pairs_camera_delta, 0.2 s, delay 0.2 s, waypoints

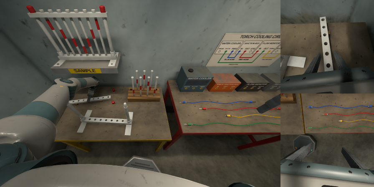R 584 76 390, 0 65 76, 99 11 -10, 128. L -538 52 978, -52 62 59, -17 -75 64, 55. Base. Camera 828, 0 -65 -76

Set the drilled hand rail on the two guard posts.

R: position x=+1 y=+1 z=+0 rotation rx=+0.0 ry=+0.0 rz=+0.0 | L: position x=-10 y=+18 z=+20 rotation rx=-0.1 ry=+0.2 rz=+0.2 grip=-3 | base forward=+0 left=+0 turn_left=+0.0
